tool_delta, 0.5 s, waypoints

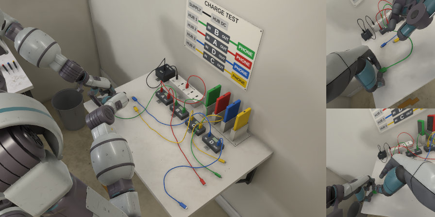R -242 956 970, -44 54 71, 87 6 49, 14, tips 21 34 153, 23 82 155, 9 54 93. L -300 1071 1067, 0 100 -1, -86 0 -50, 1, tips 24 -42 133, 27 -73 135, 9 -54 86. Base. Camera 1882, 0 73 69, 100 0 0

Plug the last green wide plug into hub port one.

R485500557t500500500i500500500m500500500 L508501473500535501499t501492497i501507497m500500494 B500500500
